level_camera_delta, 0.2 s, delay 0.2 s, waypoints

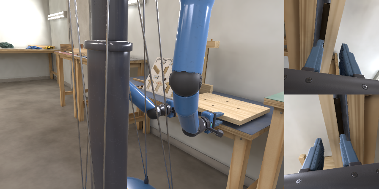R 398 355 944, 79 0 62, 0 100 0, 33. L 250 356 1133, 78 0 62, 0 -100 0, 34. Base. Camera 1089, 1 26 97, 100 -4 0

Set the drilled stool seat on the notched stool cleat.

R500503500 L500503500500500500500 B500500500
